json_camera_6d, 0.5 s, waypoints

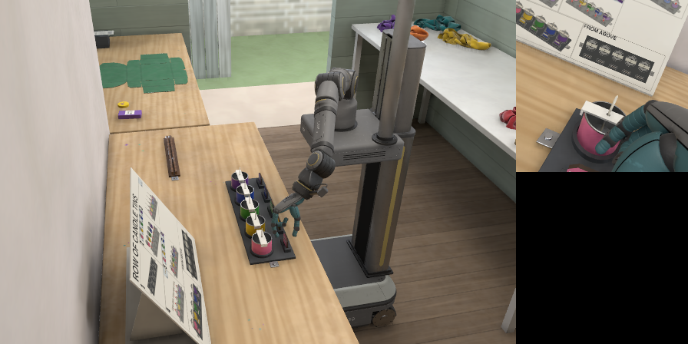R 77 171 1454, 4 99 13, -100 4 -6, 23, tips 12 15 104, 13 64 105, 5 37 62. Base. Camera 971, 1 -85 -53
{"arm": {"position": [0.077, 0.171, 1.454], "rotation": [0.063, 0.123, -0.990, -0.997, 0.043, -0.058], "gripper": 0.023, "thumb": [0.012, 0.015, 0.104], "index": [0.013, 0.064, 0.105], "middle": [0.005, 0.037, 0.062]}, "base": [0.000, 0.000, 0.000]}

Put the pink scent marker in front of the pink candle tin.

{"arm": {"position": [0.094, 0.076, 1.447], "rotation": [0.064, 0.124, -0.990, -0.997, 0.043, -0.059], "gripper": 0.023, "thumb": [0.012, 0.015, 0.104], "index": [0.013, 0.064, 0.105], "middle": [0.006, 0.037, 0.062]}, "base": [0.000, 0.000, 0.000]}
